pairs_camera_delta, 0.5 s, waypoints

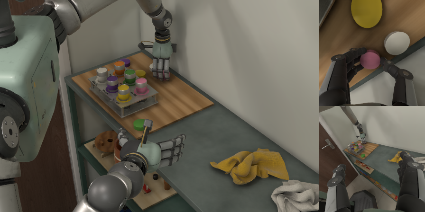R -21 82 1274, 21 -30 93, 96 23 -14, 126, tips 0 -75 145, 23 74 147, 0 74 147, -23 74 147. L 17 -132 2072, 3 81 58, 22 -57 79, 42, tips 0 27 144, 23 -21 145, 0 -33 147, -23 -26 146. Base. Camera 1122, -2 -81 -58

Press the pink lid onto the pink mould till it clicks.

R: position x=+0 y=+0 z=+0 rotation rx=+0.1 ry=+0.0 rz=+0.0 | L: position x=-1 y=-7 z=-6 rotation rx=-0.1 ry=-0.4 rz=-0.2 grip=-15 thumb thumb_x=+0 thumb_y=-19 thumb_z=-6 index index_x=+0 index_y=+4 index_z=-1 middle middle_x=+0 middle_y=+21 middle_z=-5 ring ring_x=+0 ring_y=+9 ring_z=-2 | base forward=+0 left=+0 turn_left=+0.0
